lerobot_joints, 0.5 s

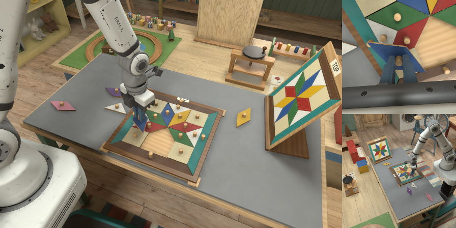R joints 27 29 132 1 19 -4, 400 -171 89, 0 1 -100, -41 -91 -1, 12. Torso joints 542. Camera -98 -437 680, 66 21 -72, 30 -95 1
{"j1.pos": 26.9, "j2.pos": 28.5, "j3.pos": 132.4, "j4.pos": 1.3, "j5.pos": 19.2, "j6.pos": -4.0, "grip.pos": 11, "t1.pos": 541.7}

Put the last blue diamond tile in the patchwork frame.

{"j1.pos": 41.6, "j2.pos": 34.1, "j3.pos": 126.4, "j4.pos": -0.4, "j5.pos": 19.4, "j6.pos": -3.3, "grip.pos": 6, "t1.pos": 541.7}
